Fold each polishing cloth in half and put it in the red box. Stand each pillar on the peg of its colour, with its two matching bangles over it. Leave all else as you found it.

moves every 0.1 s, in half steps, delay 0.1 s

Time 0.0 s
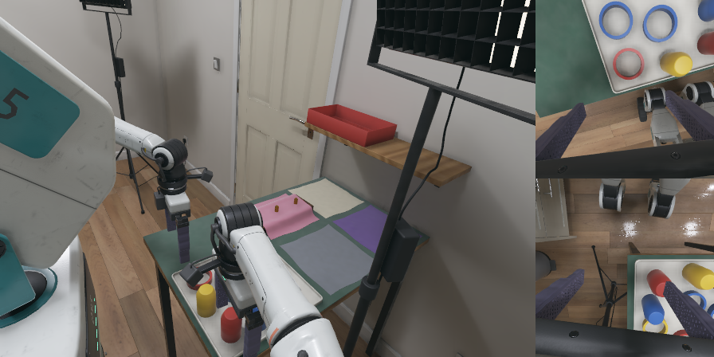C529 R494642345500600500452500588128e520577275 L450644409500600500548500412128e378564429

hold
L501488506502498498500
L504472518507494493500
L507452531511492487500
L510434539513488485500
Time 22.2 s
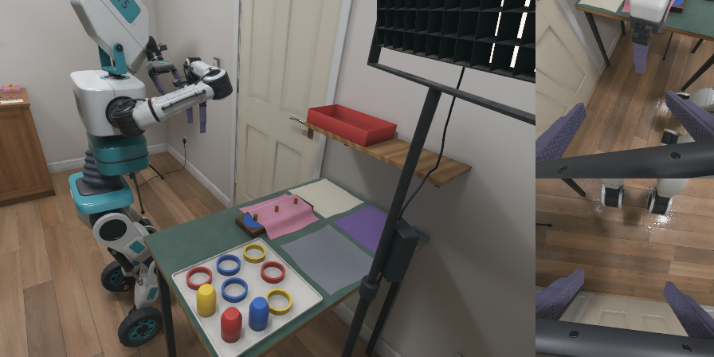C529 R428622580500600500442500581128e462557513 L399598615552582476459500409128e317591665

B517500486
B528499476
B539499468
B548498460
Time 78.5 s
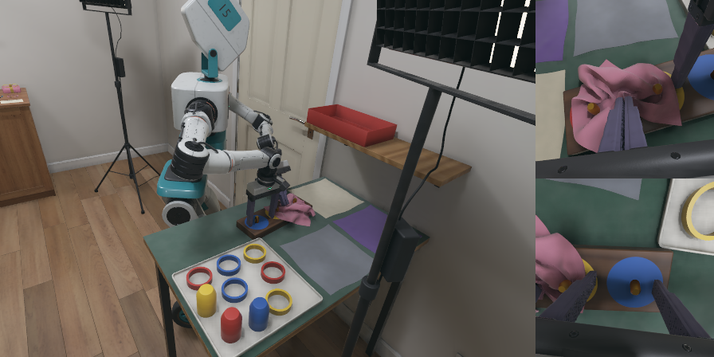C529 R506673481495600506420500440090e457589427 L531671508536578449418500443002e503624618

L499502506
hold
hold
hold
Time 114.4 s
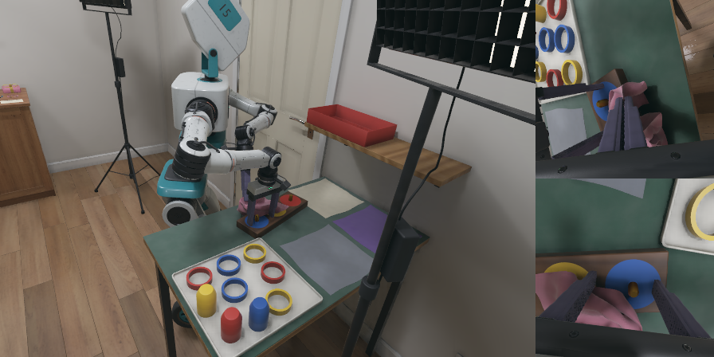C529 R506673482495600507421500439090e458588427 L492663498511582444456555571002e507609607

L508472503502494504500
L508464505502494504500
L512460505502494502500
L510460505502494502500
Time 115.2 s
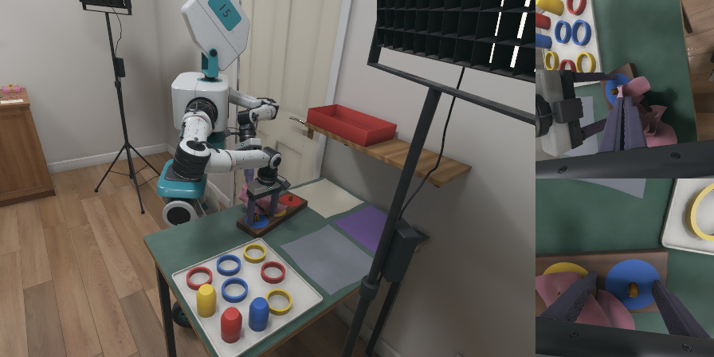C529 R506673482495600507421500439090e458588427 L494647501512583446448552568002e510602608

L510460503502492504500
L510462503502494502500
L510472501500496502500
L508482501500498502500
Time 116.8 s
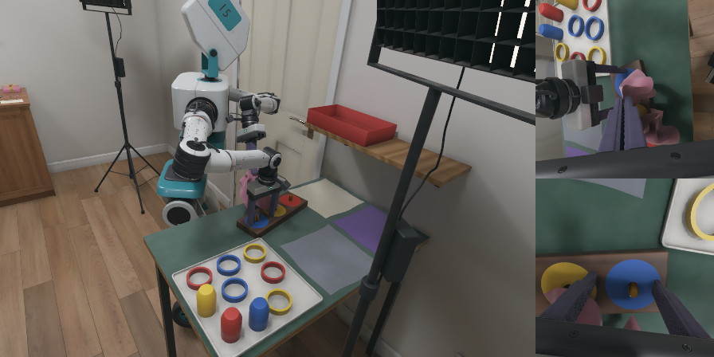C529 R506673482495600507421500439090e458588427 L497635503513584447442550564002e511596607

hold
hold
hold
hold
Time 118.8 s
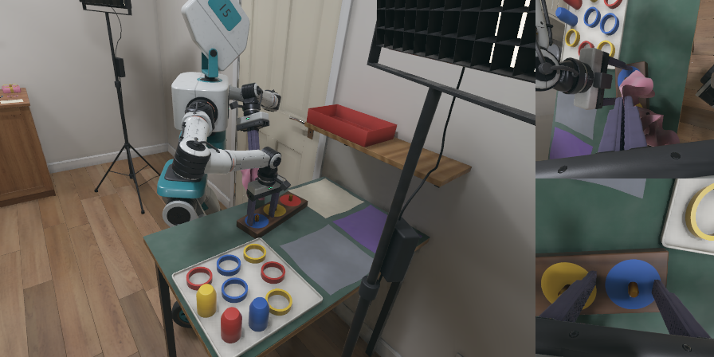C529 R506673482495600507421500439090e458588427 L497624508513584448423542548002e511593609

L508454517498474518500
L508454517498474518500
L506456517498474518500
L507466513499478514500
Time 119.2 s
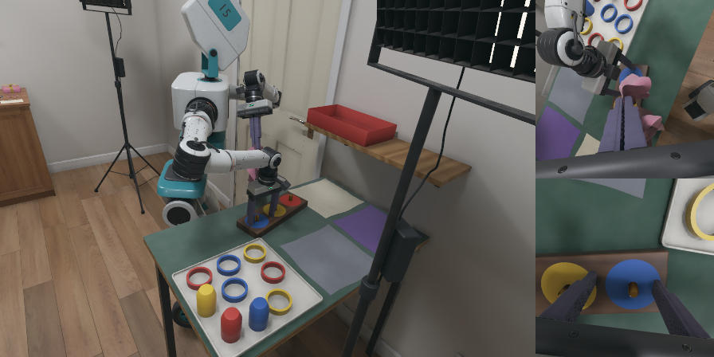C529 R506673482495600507421500439090e458588427 L498613513512585448410531530002e512590611

L507478507499486510500
L506490501
L504500496502498502500
hold
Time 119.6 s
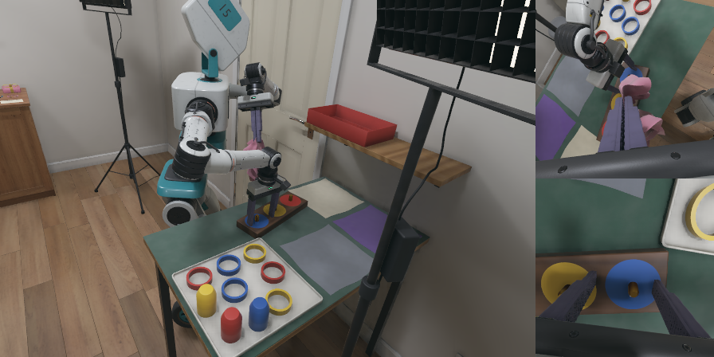C529 R506673482495600507421500439090e458588427 L499608515511585449406526522002e512587611

hold
L505502494500500500500
hold
R502504496500500500500
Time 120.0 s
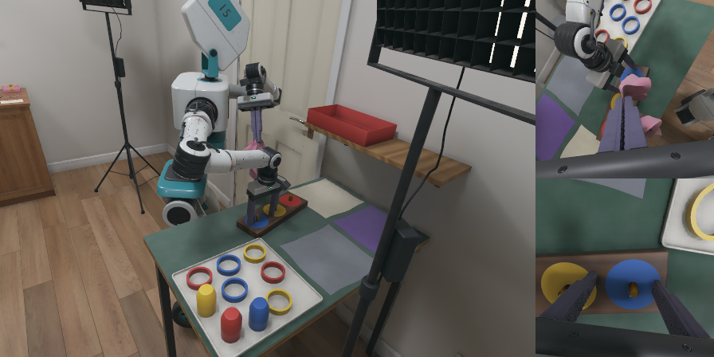C529 R506673482495600507421500439090e458588427 L499608515512585449406526522002e512587611

R502506496502502502500
R500510496
R496502496502504500500
R496490496
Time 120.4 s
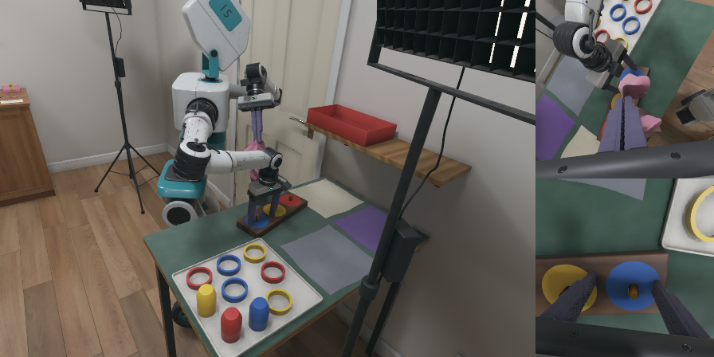C529 R507673482494600507421500439090e457589427 L499608514511585449406526522002e512587611

R498486498500502500500
hold
L500502502
hold
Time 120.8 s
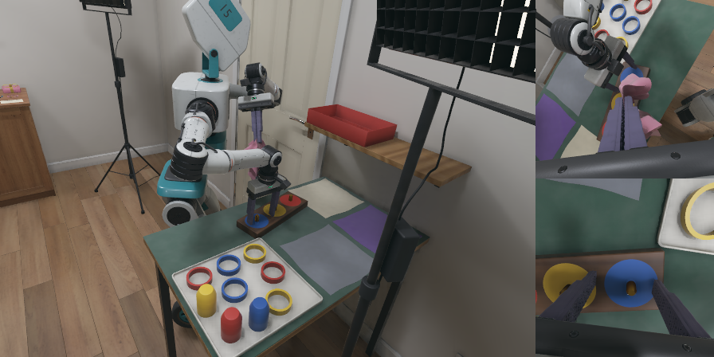C529 R506671481495600507420500440090e456589427 L499608514511585449406526522002e512587611

hold
hold
hold
R498500502
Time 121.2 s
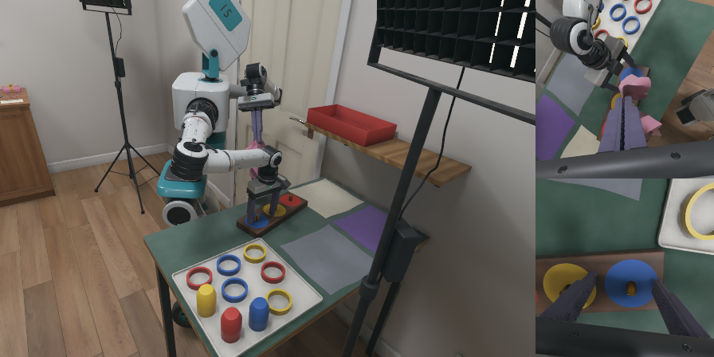C529 R506671481494600507420500440090e456589427 L499608514511585449406526522002e512587611

hold
hold
hold
hold
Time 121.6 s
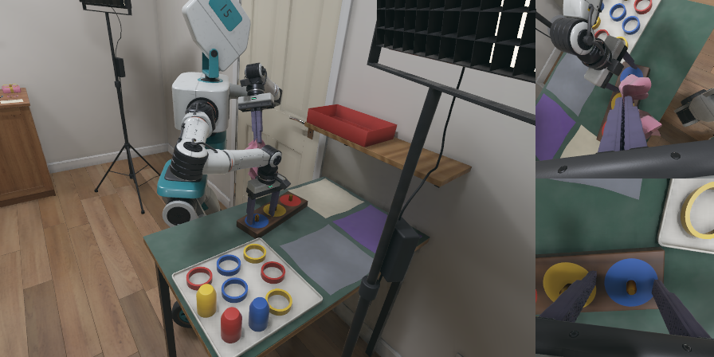C529 R506671482495600507420500440090e456589427 L499608514511585449406526522002e512587611

R499486494502500502491
R499468488504500502500
R498452482506500505500
R496442478507500507491
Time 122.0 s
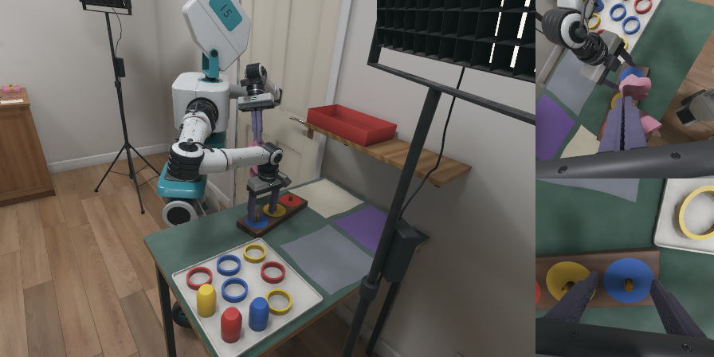C529 R506666480493599509420500440081e453589427 L499609514511585449406526522002e512587611

R492444475509504507500
R486454473512510505491
R483466472514516505500
R482476474516522505491e455520506
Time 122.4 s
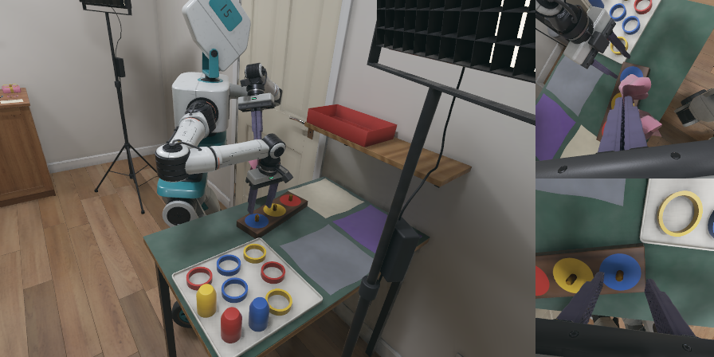C529 R503654473490598520416502446066e443591427 L499609514511585449406526522002e512587611

R482484474515526507500e453520506
R480486474515526507493e455520508
R478486474516526505500
R479486472516526505500
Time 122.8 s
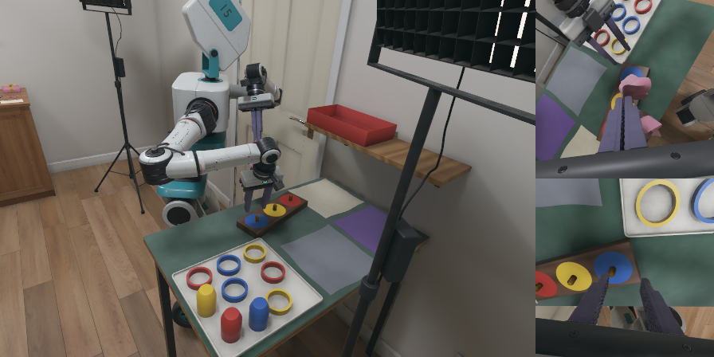C529 R499650469491594532408504461050e435595428 L499609514511585449406525522002e512587611

R481486472516526505500
R481486472516526505500
R479486472516526505500
R479486472516526505500
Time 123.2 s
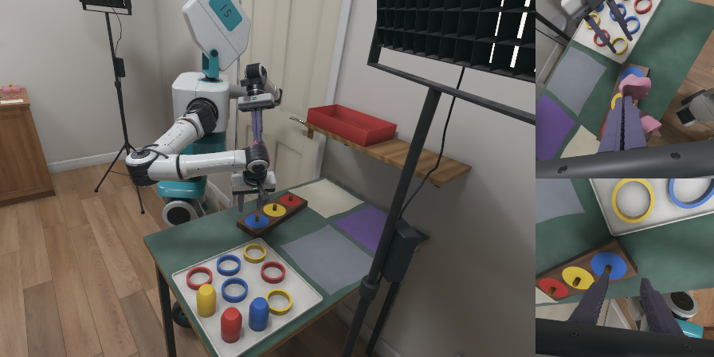C529 R495647462495589545402504481050e425598431 L499609514511585449406525522002e512587611

R481486472516526505500e469492511
R483486472516524505500e471484509
R486488479512520505500e477490508
R489492485508514503500e483492506
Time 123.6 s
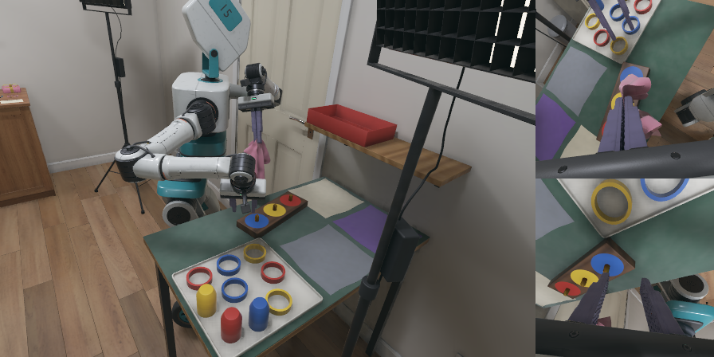C529 R490644456502583556400501502050e416596434 L499609514511585449406526522002e512587611

R495496491504506502500
hold
R502502500500500500500
hold
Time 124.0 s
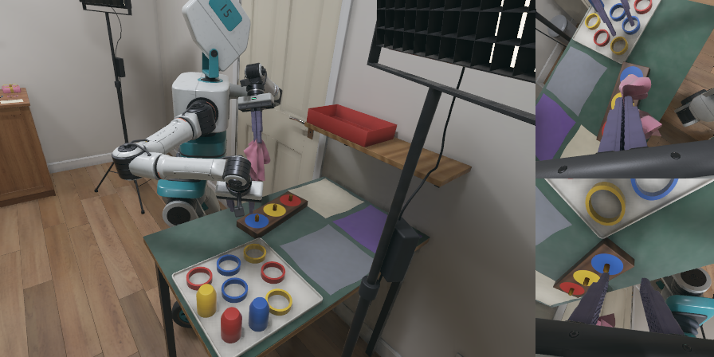C529 R490643455503582557400500505050e415596434 L499609514511585449406526522002e512587611

R500500500
hold
L502500502 B500500499
R496500498 B500500496
R494500497500502500500 L502500502500498500500 B500500494
R492500495 L502500502 B500500492
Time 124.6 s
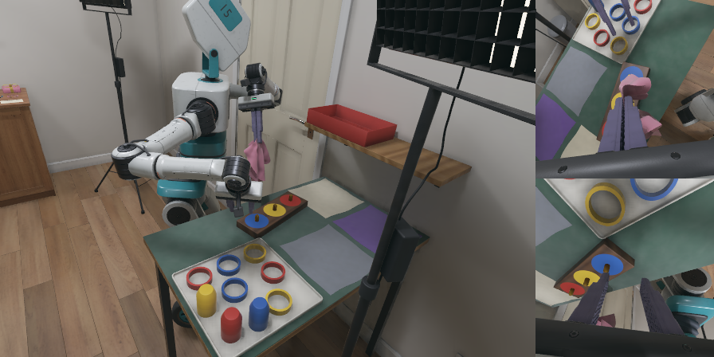C529 R489643454503582557400500506050e414596434 L499609514511585449406526522002e512587611

R492500495500502500500 L503500506500498500500 B500500490
R492500495 L505500509500496500500 B500500487
R492500497500502500500 L507500509500496500500 B500500485
R492500497 L507500511500496500500 B500500484
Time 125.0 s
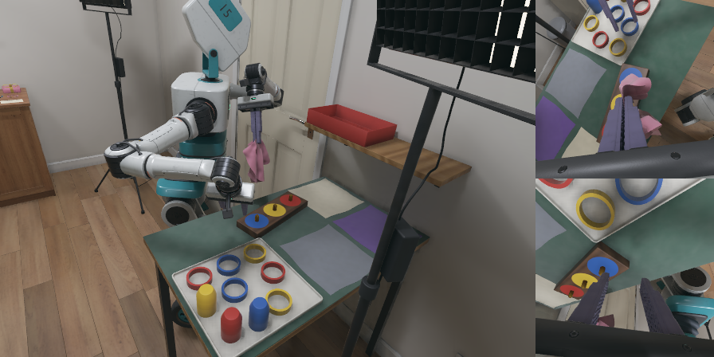C529 R483643451506582557401500511050e407596436 L498609513511585449406526523002e514587609

R494500497500502500500 L509500513500494500500 B500500483
R496500498 L511500515500494500500 B500500481
R494500497500502500500 L512500517500494500500 B500500479
R494500497 L512500517500492500500 B500500478
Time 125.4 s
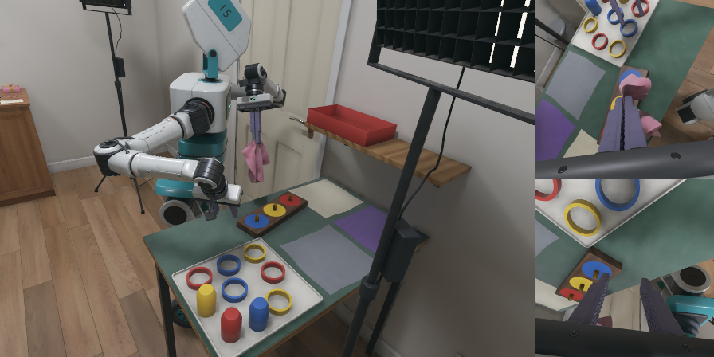C529 R477643449510582557401500517050e401596438 L498608512510585449407526524002e517587607

R496500498 L512500517500492500500 B500500478
R496502498 L514500519502492500500 B500500477
L514500521502492500500 B500500477
R498500500 L514500521500492500500 B500500477
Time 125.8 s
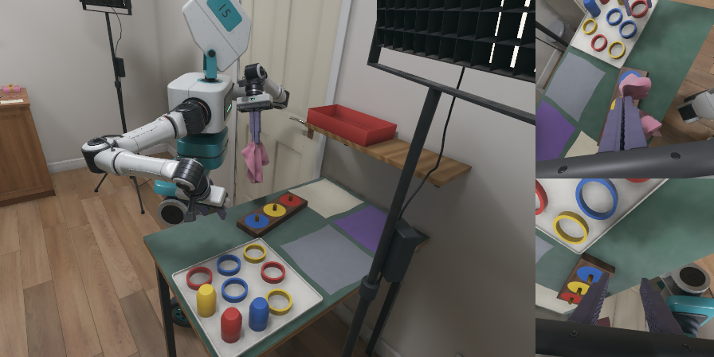C529 R468643445514582556403500524050e391596441 L497609511510585449407526525002e520588605

L516500522500490500500 B500500477
L516500522500490500500 B500500477
L514500519500492500500 B500500477
L514500519500492500500 B500500478
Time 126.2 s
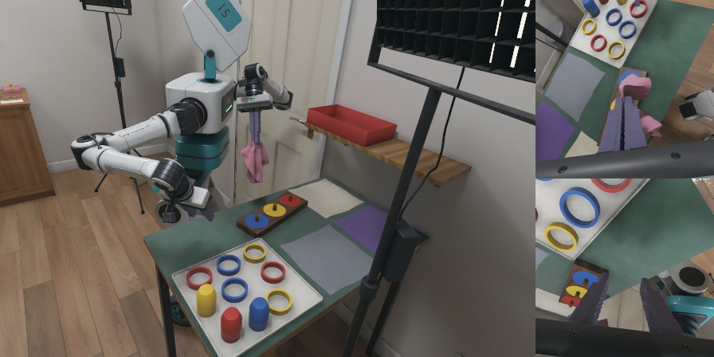C529 R459643443518582555405500531050e383596444 L497608511510585449407526526002e524588602

R502500500 L514500521500492502500 B500500480
R504500500 L516502522500490500500 B500500481
R506500503 L514502519502492500500 B500500482
R506500503 L512500517502492500500 B500500484
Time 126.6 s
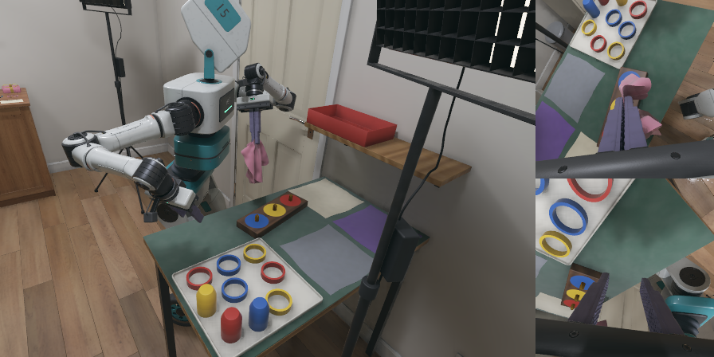C529 R452643441521582553407500537050e375596447 L497609511509585448407526525002e528588600

R506500501500498500500 L513500515500492500500 B500500486
R508500501 L511500515500494500500 B500500488
R508500501500498500500 L509500513500496500500 B500500490
R508500501 L509500511500496500500 B500500492
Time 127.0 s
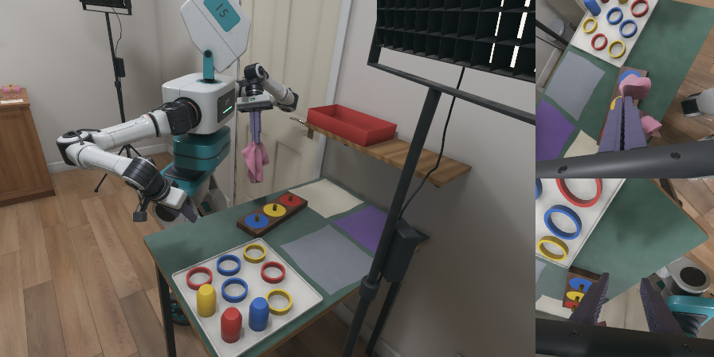C529 R448643440523582552409500541050e371595449 L498609512510585449407526525002e531588598

R508500501500498500500 L507500511500496500500 B500500494
R508500503 L505500509500496500500
R508500503500498500500 L505500507500496500500
R508500501 L505500507 B500500499
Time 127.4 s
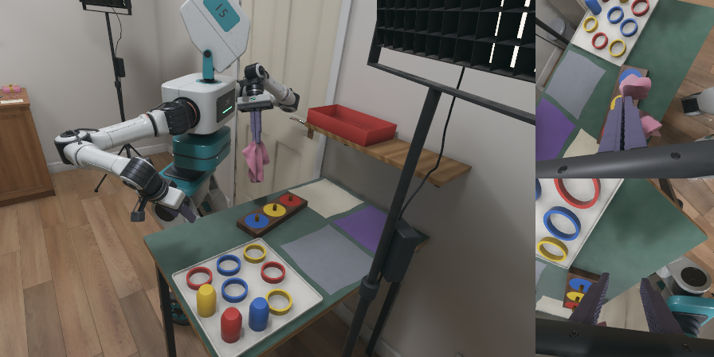C529 R447643440524582552409500541050e370595448 L498609513510585449406526524002e531589599

R504500500 L504500504500498500500 B500500497
R498500500 L502500502 B500500495
R494500499e498508504 L502500502 B500500494
R494500499 L502500504500498500500 B500500492
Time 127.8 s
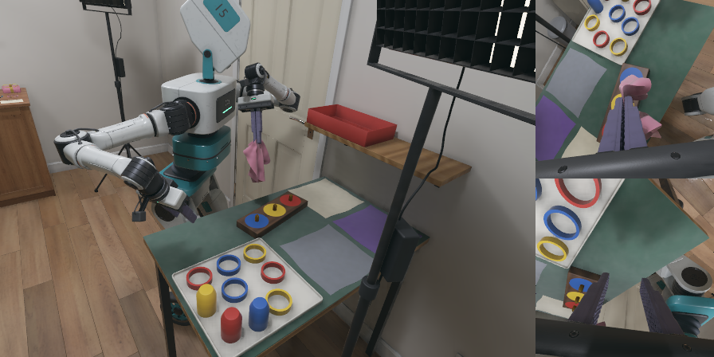C529 R447643440524582552409500541050e370595448 L499609513511585449406526523002e532589599

R494500499500502500500 L503500506 B500500491
R494500499 L505500507500496500500 B500500490
R494500499 L505500509 B500500488
R494500499 L507500509500496500500 B500500487
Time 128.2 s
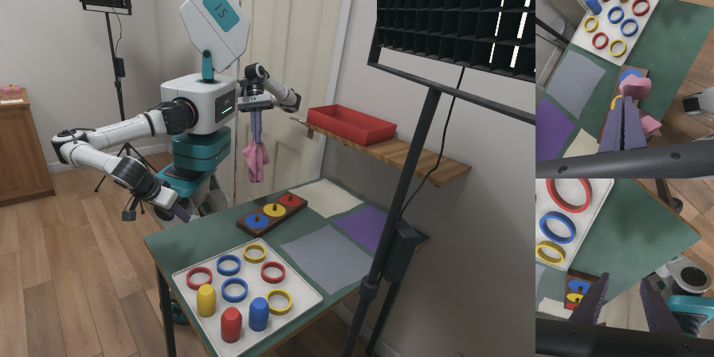C529 R443643440526582551410500544050e366596451 L498609513510585449406526524002e533589597

R494500497500502500500 L507500511500496500500 B500500486
L509500513500494500500 B500500485
R496500500 L509500513500494500500 B500500484
L509500513502494500500 B500500483
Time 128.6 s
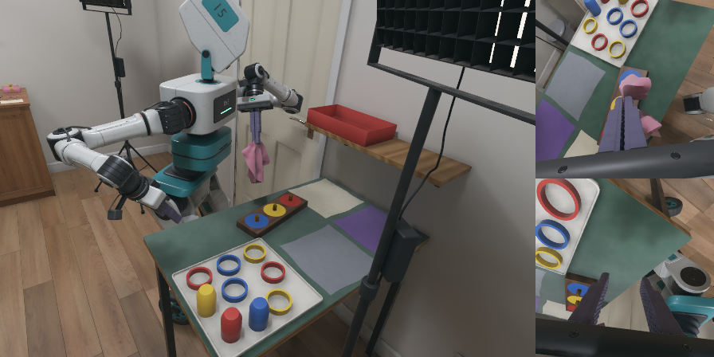C529 R436643439528582550413500549050e361596454 L498609512510585448407526525002e535589594

R498500500 L511500515502494500500 B500500483
R498500500 L513498515500494500500 B500500483
L513500515500494500500 B500500483
R498500500500502500500 L511500515500494500500 B500500483
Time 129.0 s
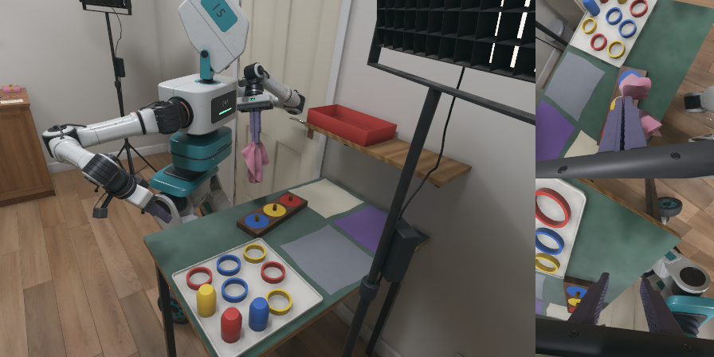C529 R428643439531582548416500554050e354596460 L497608512509585449407526525002e538589591

L511500515500492500500 B500500483
L511500515500492500500 B500500483
R502500500 L511500515500494500500 B500500483
L513500515500494500500 B500500484
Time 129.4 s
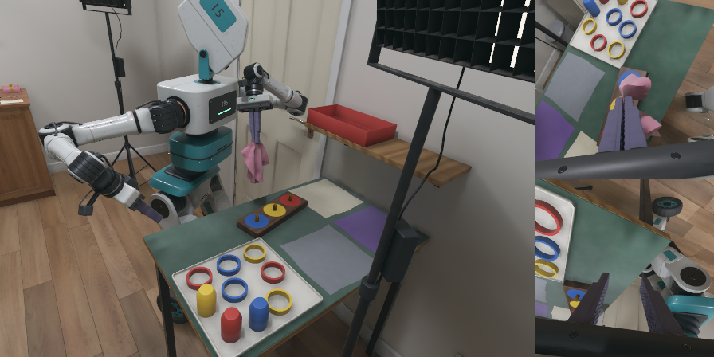C529 R422643439534582547419500558050e349596463 L497609511510585449407526525002e540589588

R502500500 L513500515500494500500 B500500486
R504500500500498500500 L511500515500494500500 B500500487
R504500500 L509500515500494500500 B500500487
R504500500 L509500513502494500500 B500500488
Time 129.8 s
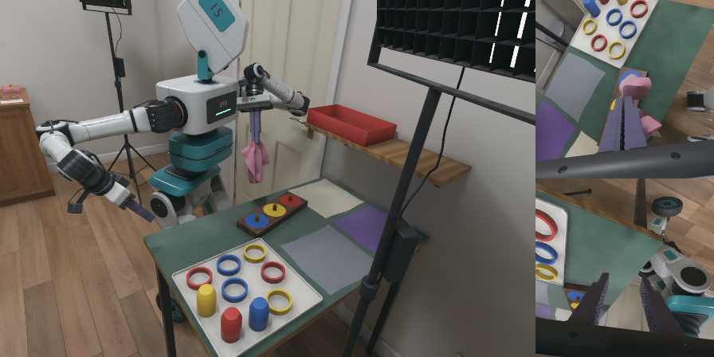C529 R417643440536582545421500562050e345596466 L497609512510585448407526525002e542589586

R504500498 L507500511502494500500 B500500490
R506500499500498500500 L507500511500496500500 B500500492
R506500499 L507500509500496500500 B500500493
R506500501 L507500509 B500500495
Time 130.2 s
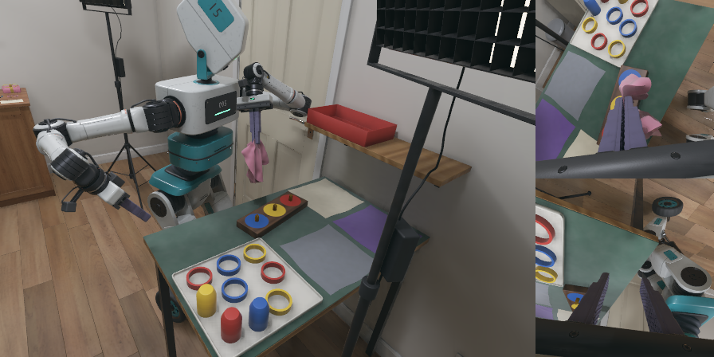C529 R414643440537582544423500563050e343596468 L497609512510585449407526525002e543589585

R506500501500498500500 L505500507500498500500 B500500496
R506500501 L504500504500498500500
R506500499 L504500504500498500500
L504500504500498500500
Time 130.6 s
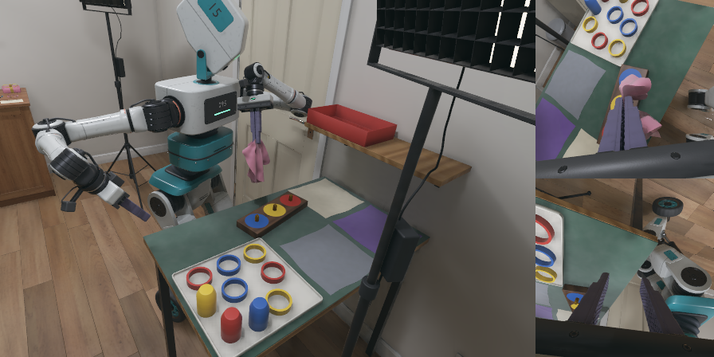C529 R414643440537582544423500563050e342595468 L498609513510585449406526524002e544589585

R502500500 B500500499
B500500498
L500500502 B500500497
R498500500 L502500502500498500500 B500500497
